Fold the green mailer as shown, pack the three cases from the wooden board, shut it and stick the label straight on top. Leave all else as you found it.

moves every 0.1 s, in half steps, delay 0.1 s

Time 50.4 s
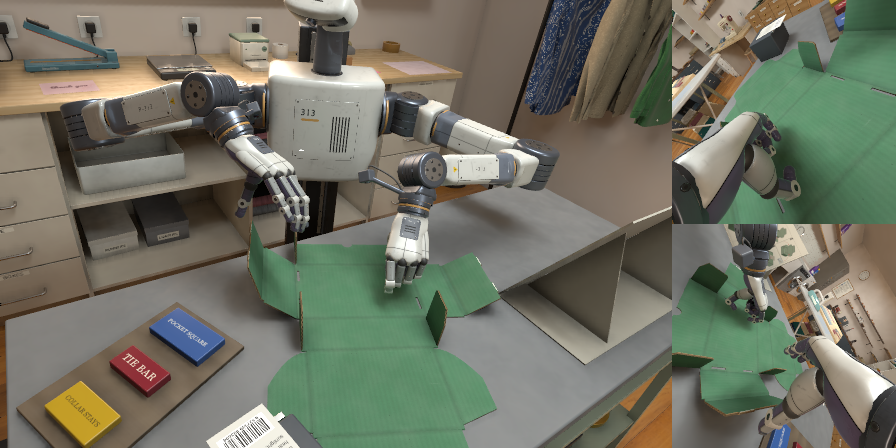C532 R481598410500597475591490460096t516486622i521604625m504607626r488606622l472604603e390583458 L538632416495600500518501598023t518479607i517426608m506456574r490460566l478461559e619592479

R532482518523518526500e564442462 L509440521496532485500
R533482519523518526500 L510446527494534484500i500502500
R532482520523518526500 L510454534493534483500t500499499i501504499e515468520
R535486520521518525500 L514464539492534484500t501491497i502511496m500500497r500500497l500500498
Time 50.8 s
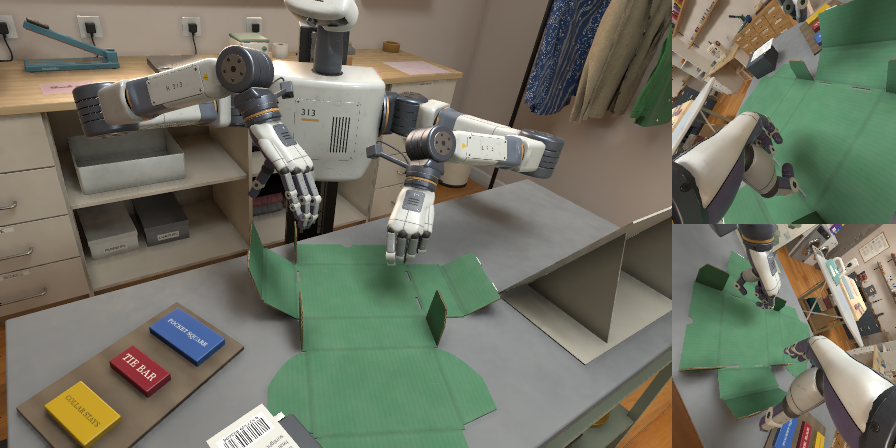C532 R486595414482598490586510450096t515487623i521604625m504607626r488607622l472604602e400575453 L540621420504600497536501593019t517477607i517430608m506456574r490460566l478461559e621587481

R537494517523520524500 L515478548492534484500t500500499i500499500m501500500r500500501l500500501
R540502514524520522500 L519488556492534484500t500502501i499496501m500500501r500500501
R543512509524520517500 L522498562489532485500m500500502
R545520505526522516500 L521504567489532485500t500502501
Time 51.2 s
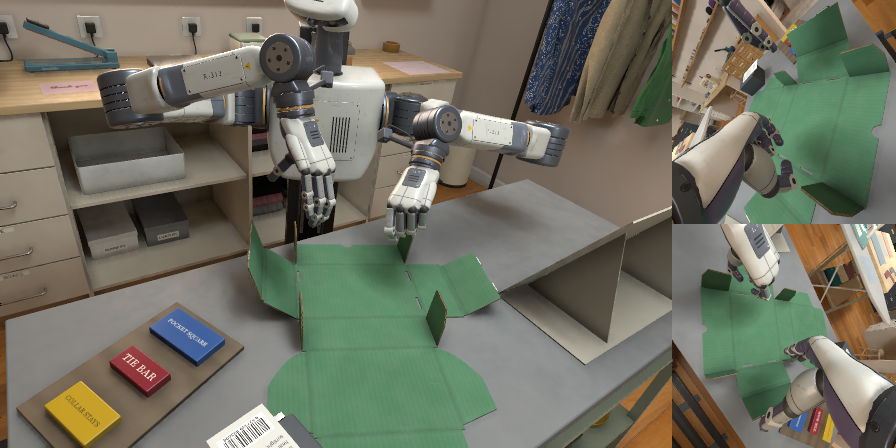C532 R492593418467594509575532443096t515487623i521604625m504607626r488607622l472604602e415567447 L543616429514598489557501582015t517475605i517432607m507457574r490460566l478461559e625584487

R549530503527524514500 L522508570489532485500
R552538500525524513500 L523510568489532485500
R556546498526526511500 L519508556489526487500
R556548498526526511500e575508488 L509504529495514494500
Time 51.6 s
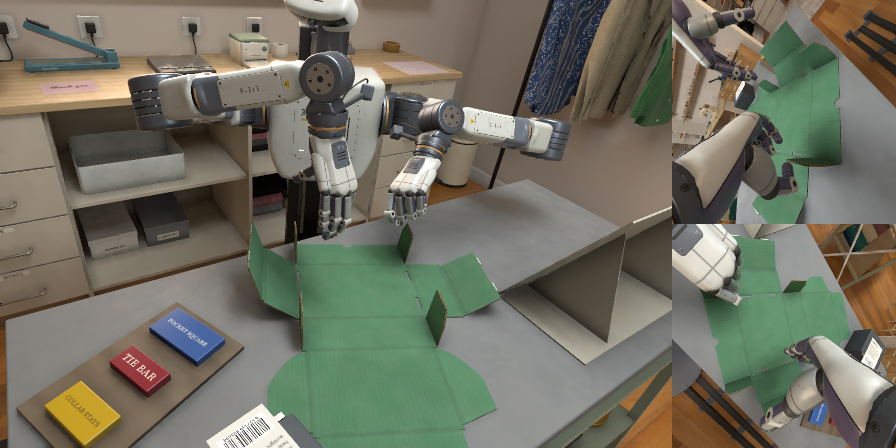C532 R501598420460586531562550439096t515487623i521604625m504607626r488607622l472604602e430567443 L548617442520595477574501568018t517477606i517429607m506456574r490460566l478461560e632585498

R551554497525524510500e566502493
R545562495520520507500e555508495
R532574496514514505500
R516590499508508503500
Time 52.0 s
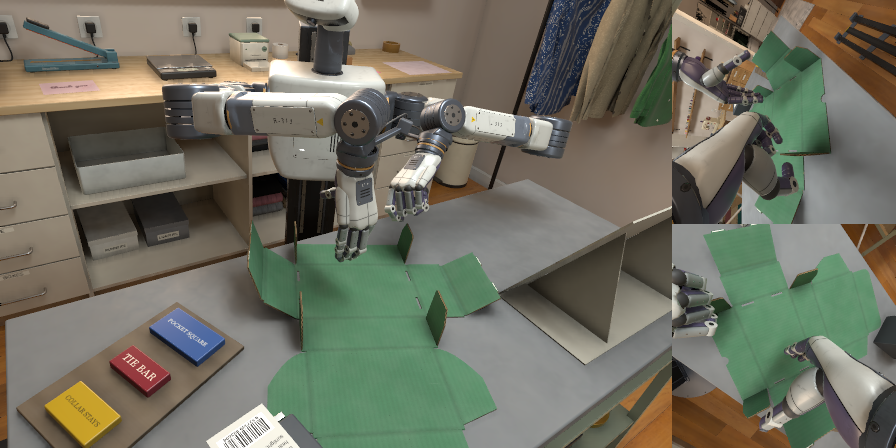C532 R512608420461577551548564440096t516487623i521604625m504607626r488607622l472604602e443568441 L549617445522594473578500563018t517477606i517429607m506456574r490460566l478461560e634585502

R504578498 L500500500
R500544500
hold
hold
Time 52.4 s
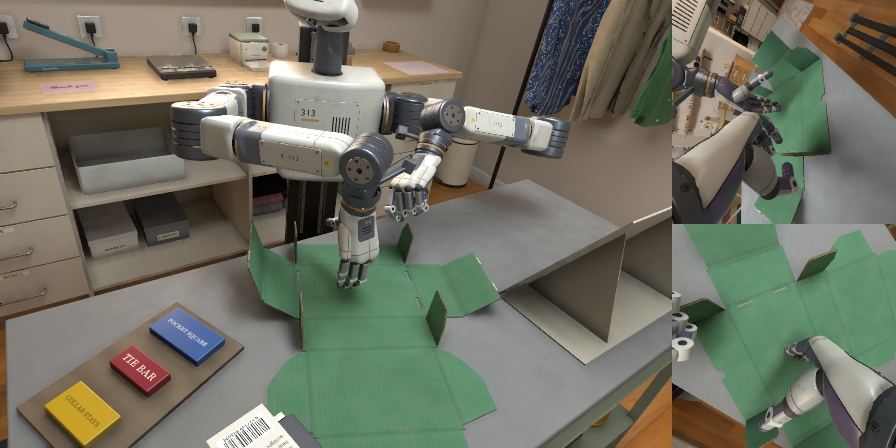C532 R514622420462574555545567441096t516488623i521604625m504607626r488607622l472604602e445576440 L549617445522594473578500563018t517477606i517429607m506456574r490460566l478461560e634585502

hold
R498510499 L500514500
R497520500 L502526501t500498500i500501500
R497528500 L502532501t500496499i500504499m500500499r500500499l501500499
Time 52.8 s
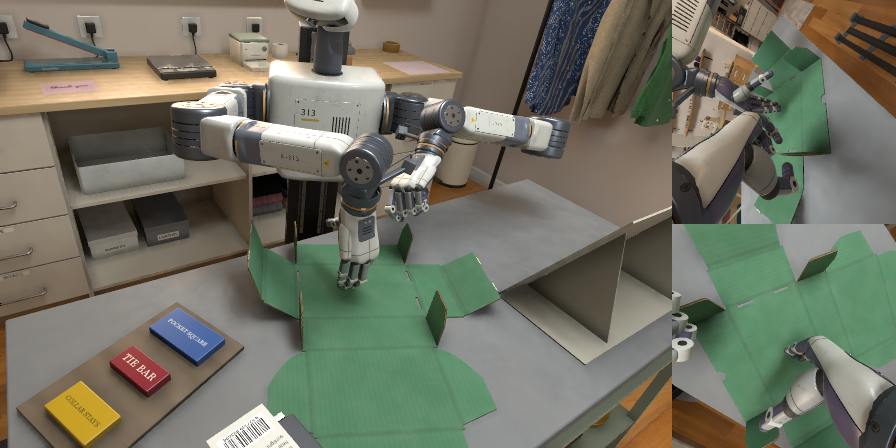C532 R514623420462574555545567441096t516488623i521604625m504607626r488607622l472604602e445577440 L549619446522594473578500563018t517477606i517429607m506456574r490460566l478461560e634587502

R500528500 L502530501t500497500i500503500m499500500
R500528500 L500528500t500495498i501505498m500500499r500500498e504504505
R496532502 L500526500t500500501i500500501m500500501r500500501
R495532504r500502499 L501518498t500498499i500504499m501500499r500500499
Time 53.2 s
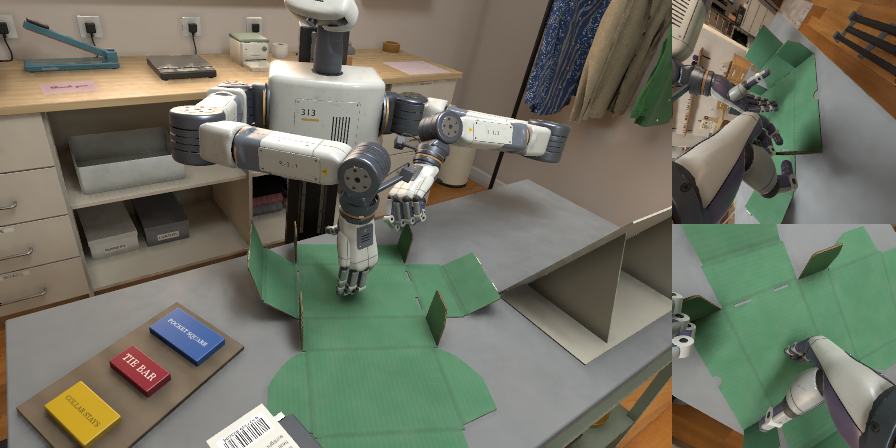C532 R514626420463576554546565439096t516488623i521603625m504602626r488605622l472604602e444578439 L549625446521594473578500563012t517472605i517433607m506457574r490460565l479461559e635588503

Ri500504499m501507499r500503499 Lt500503501i500499501m500500501r500500501
Ri500505498m501508499r500504499 Lt500501500
Ri500506498m501510499r500505499 Lt500497501i500504501
Ri500507497m501511498r500506498
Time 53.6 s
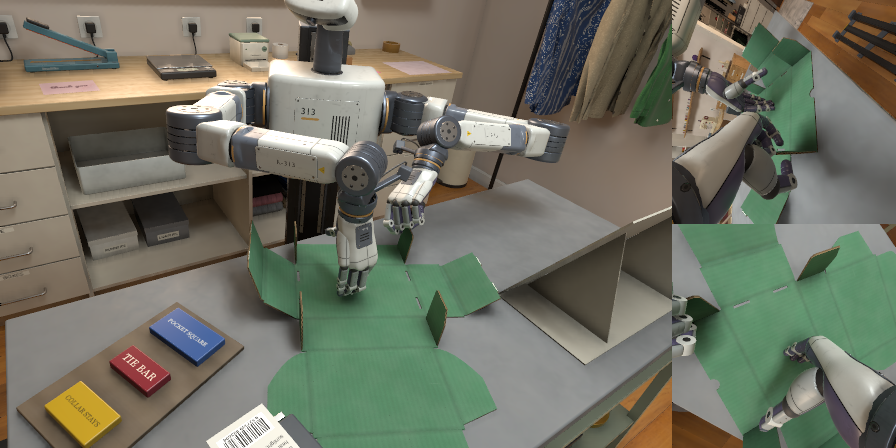C532 R514627420465578552547563438096t516488623i521602625m504601626r487604622l472604602e443578439 L549626446522594473578500563013t517473606i518433607m506457574r490460566l479461559e635588503

Ri500507497m501512498
Ri500508497m501512498r500506498 Lt501497500i501505500
Ri500509497m501513498r500506498 Lt501497500i501505500
Ri500510496m501514498r500507498 Lt500497500i500505500
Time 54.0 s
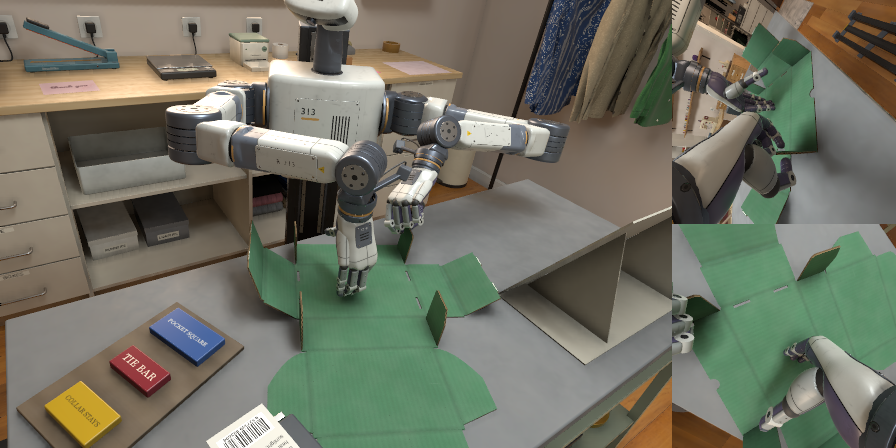C532 R514627420465578552547563437096t516488623i521602625m504601625r488604622l472604602e443578439 L549626446522594473578500563006t517469607i518438608m506457574r490460566l479461559e635589503

Ri500510496m501515498 Lt500497500i501505500
Rr500506499 Lt500497500i501505500
Ri500509496m501515497 Lt500497500i501505500
Ri500510496m501516497 Lt500501499i500501499
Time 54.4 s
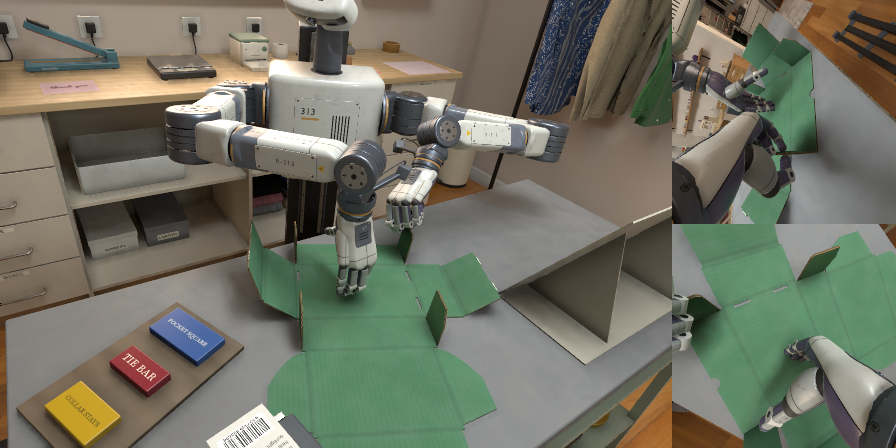C532 R514626420465578552547563437096t516488623i521604625m504603625r488607621l472604602e443578439 L549626446522594473578500563000t518465607i519445609m506457574r490460566l479461559e635588503

Rm501517497 Lt501494495i501507495m500500498r500500499l500500499
Ri500508497 Lt502486491i503514490m500500497r500500497l500500498
Ri500509497m501518497 Lt503480488i504518487m500500497l500500497
Ri500509496 Lm500500497r500500497
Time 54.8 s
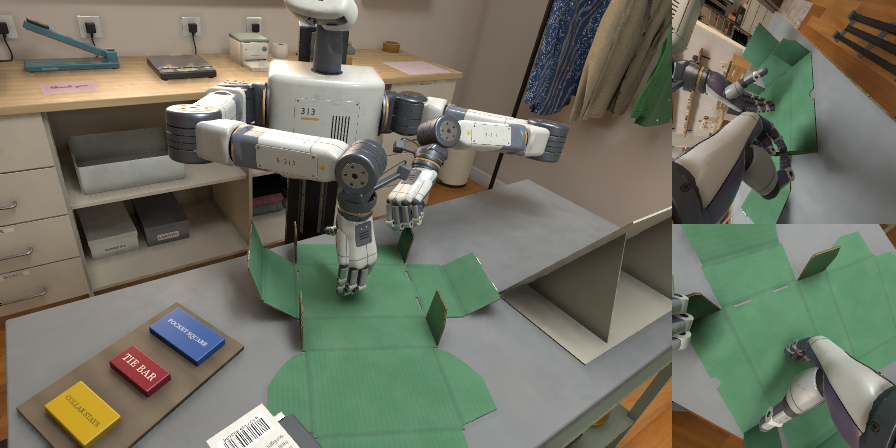C532 R514626420464578552546563437096t516488623i521605624m504603625r488607622l472604602e443578439 L549626446522594473578500563000t517465606i519446607m506457573r490460565l479461558e635589503

Ri500508496m501519496 Lt503480488i504518487m500500497r500500497l501499498
Ri500507497 Lm500500497r500500497l501499498
Ri500503499m500520496 Lt504481488m500500497r500500497l501499498
Ri500500501r499505498 Lm500500497r500500497l500500498
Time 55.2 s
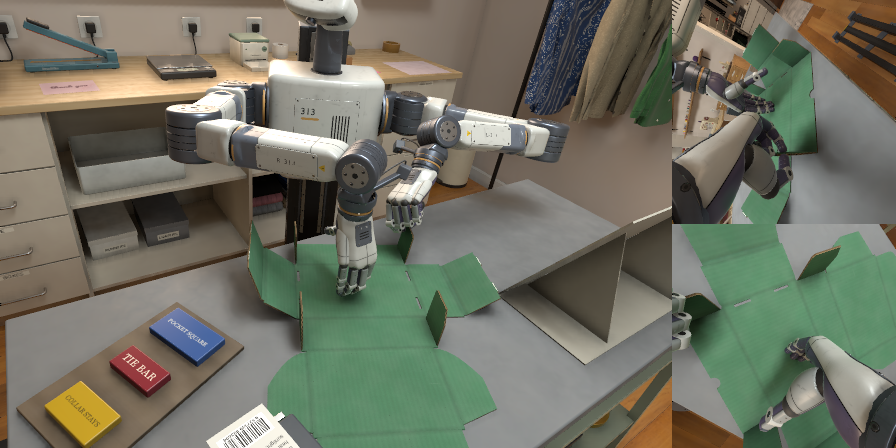C532 R514626420464578551546563437096t516488623i521606623m504603625r488607622l472604602e443578439 L549626446521594472578501563000t516464606i519446607m506456569r490460561l479460555e635589503

Ri499498501m500521495
Ri499496502m500522495 Lm500500497r500499497l500500498
Ri500497501 L501502491
Ri500496501m501523495 L502494477
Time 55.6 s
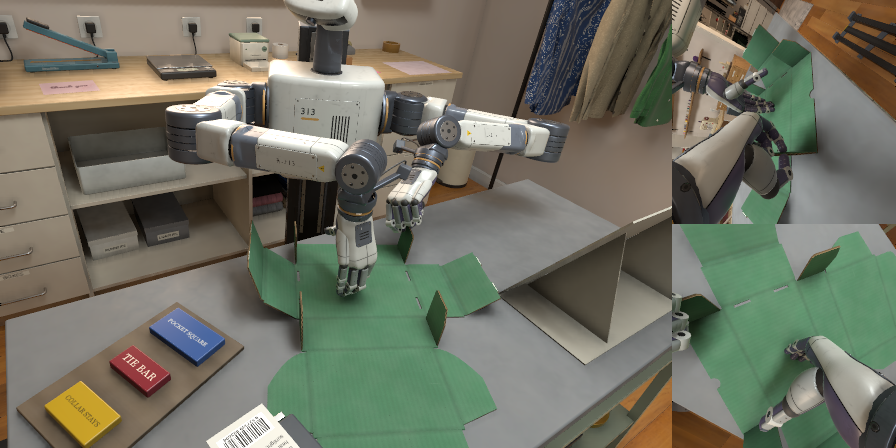C532 R514626420465578552546563437096t516488623i521605624m504603626r487607621l472604602e443578439 L549626446521594472578501562000t516464606i519446607m506456566r491460558l479460553e635589503

Ri500496501m501524494 L502486460m500499498r499499499l500499499
Rm501525494 L504484449
Ri500503500r500504499 L506486443
Ri500504499m501526493 L509492440t506481488i503516489m500499499r500498499l500499499
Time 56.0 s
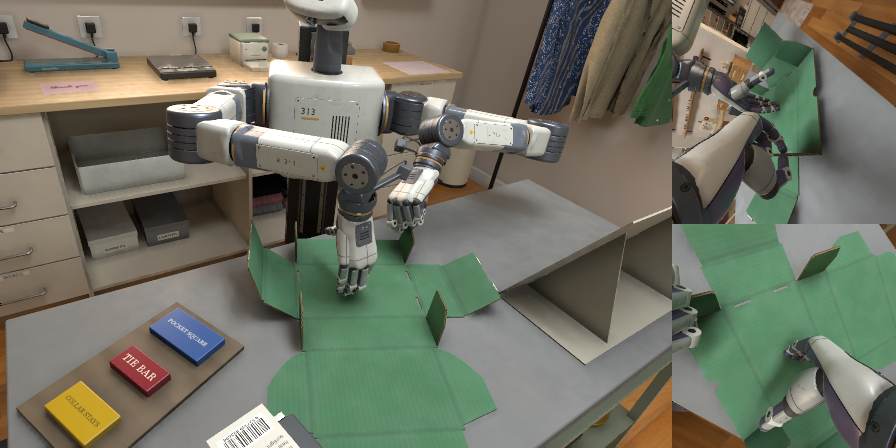C532 R514626420464578552546563437096t516488623i521601625m504603625r487607621l472604602e443578439 L549623441521594473578500562000t515464606i520448607m506455563r490459557l478459552e633588500

Ri500504499 L508498437
L508508437
Ri500502499m501526493 L509514440
Ri500502499m501526493r499503500 L509524443
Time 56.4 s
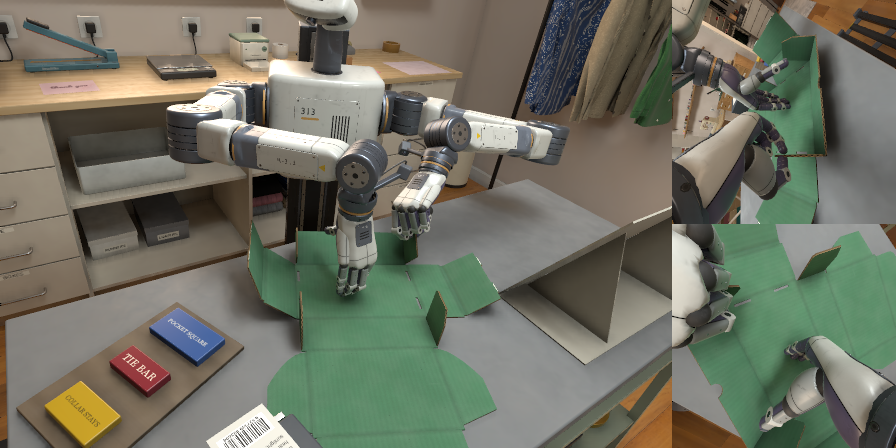C532 R514626420464578551546563437096t516488623i521604625m504604625r488608621l472604602e443578439 L550622431521594473578501563000t513464606i520449606m506455562r490457556l478458551e631588495

Ri500503499m501527493 L508530444t509480487i503514491
L507536449
Rm501527492 L507540453i502513493
Rr499502499 L504532466
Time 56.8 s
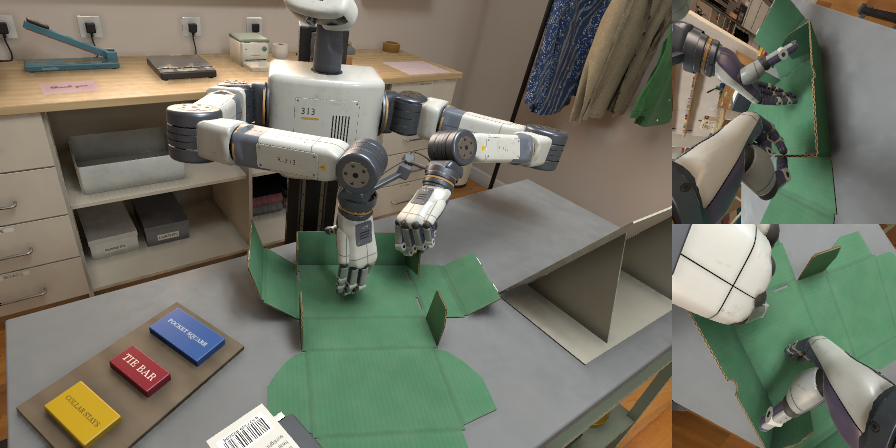C532 R514626420464578551546563437096t516488623i521606624m504604626r488608622l472604602e443578439 L551626422521594473578501563000t513464606i520450605m506455562r490457556l478458551e629591492

R496534499510500503500
R493536503504500498500i501502499m501528492
R491538506496500492500r499501500e466510500 Lt508484490i502509495
R490540507491500489500m501528491 Lt503494497i501503498
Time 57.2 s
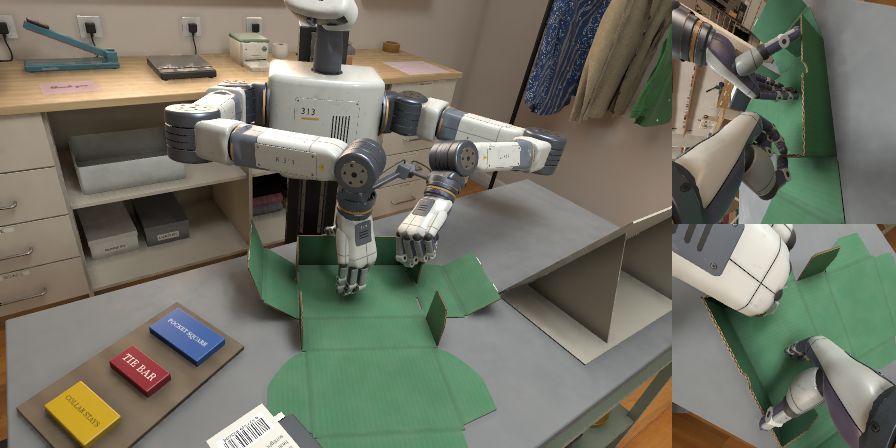C532 R514627420466581549548559435096t516488623i521605624m504603625r487608621l472604602e439578440 L552628419521594473578501563000t513464606i520450605m506455562r490457556l478458551e629591491

R489540509491500489500i500502499m501529491 Lt500501500i500499500
R492538504496500495500i500502499 Lt500503500i500497500
R494534501t498503501 Lt500505500i499495501
Rt498504501i500503499r501499500 Lt502511500i498484502m500501505r500502504l500502504
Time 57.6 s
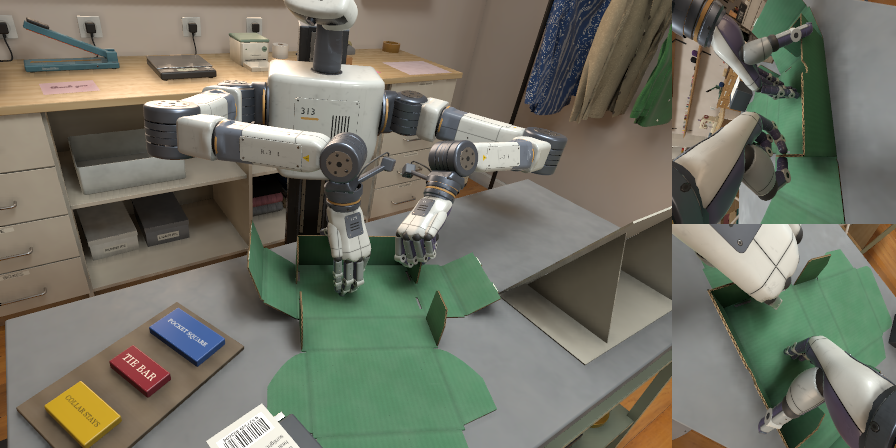C532 R513628422473588540552548429096t517485622i521603625m504604624r487609621l472604602e433578440 L551628419521594473578501563000t513465606i520449605m506455562r490457556l478458551e629591491

R498532496510498503500t497506502m500528492r501498500 L503502492t504507500i498487502m500502507r500501504l500501503
Rt497507502e505518496 L502476494t504502500m500501508r500502507l501502506e500482500
Rt496508502m500527492 L500450493502500501500m500501507l500500503e500470500
Rm501527493e507514497 L501446491503494507500m500500505r500500504l500500503
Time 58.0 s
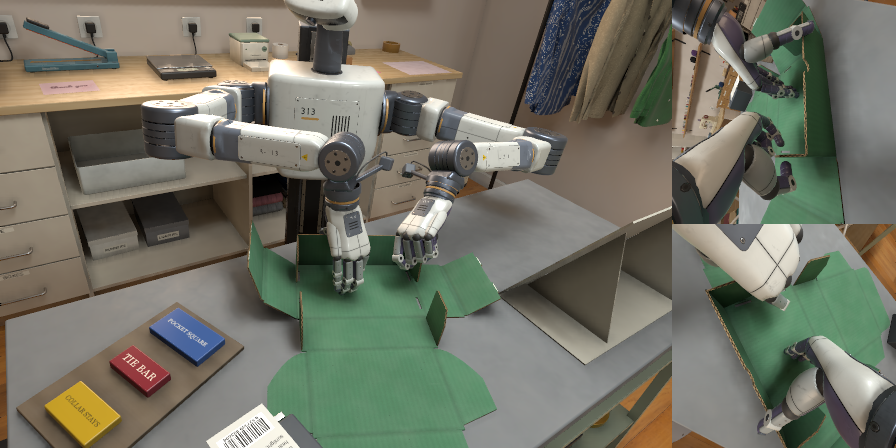C532 R513628422474588539552547429096t517484622i521604625m504605624r487607621l472604602e432578440 L552625420522594473578501563012t516473606i518435607m506456570r490459561l478460555e629588491

Rt495509503 L501458491503488512500r500500502l500500502
Rm501526493 L501472491504478518500r500500502
L502486494504474522500
Rt496509502 L501490491504470525500r500500502l500500501
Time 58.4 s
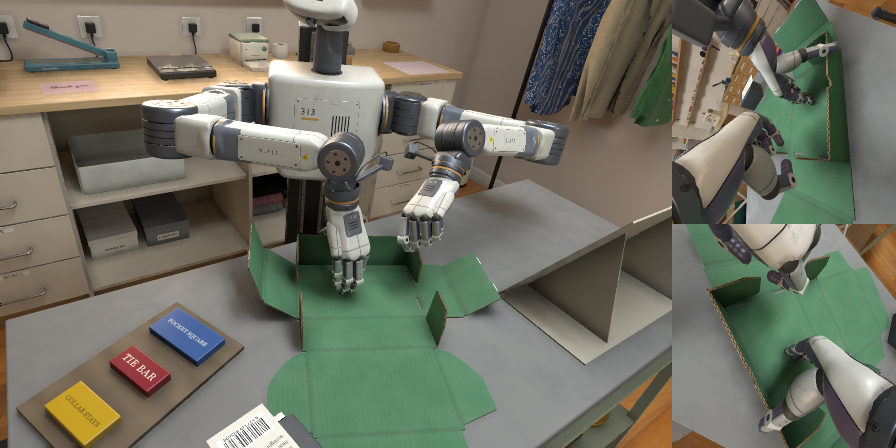C532 R513628422474588539552547429096t516486622i521604625m504605624r488607621l472604602e432577440 L551616420516596476571506571011t517472606i518435607m506457574r490459565l478460558e629586492

Rm501525494 L501490491504470525500
Rt496509502 L501492491506470526500
Rt496509502 L500492493506470526500l501501501
Rm501524494 L501492491504470525500
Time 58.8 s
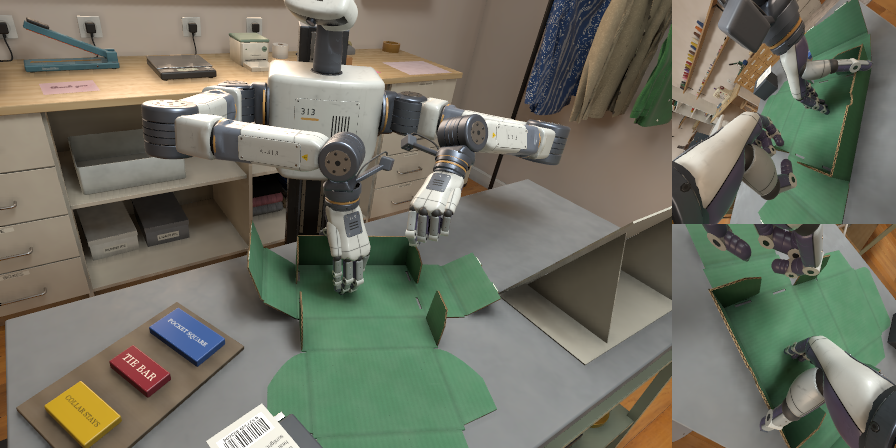C532 R513628422474588539552547429096t515487623i521604625m504605624r488607621l472604602e432577440 L551614420505598480555514582011t517472606i518435607m506457574r490459566l478460559e630586493

L500490493504472525500
Rt497509502m501524495 L502492494504472525500
L502492494503470527500
Rm501523495 L502492494504470525500
